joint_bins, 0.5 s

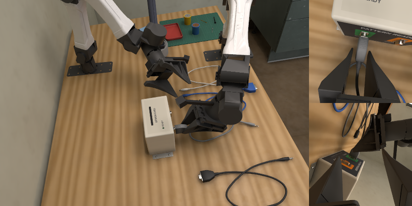R joints 66 8 138 -33 132 74, 317 76 90, 89 35 -30, 4 60 80, 75. L joints 15 29 94 44 59 112, 459 68 62, 5 -54 -84, -100 -7 -2, 27. Camera 906 24 709, -65 -5 -76, 4 99 -10

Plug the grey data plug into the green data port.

128 128 128 128 128 128 253 128 128 127 132 125 128 136
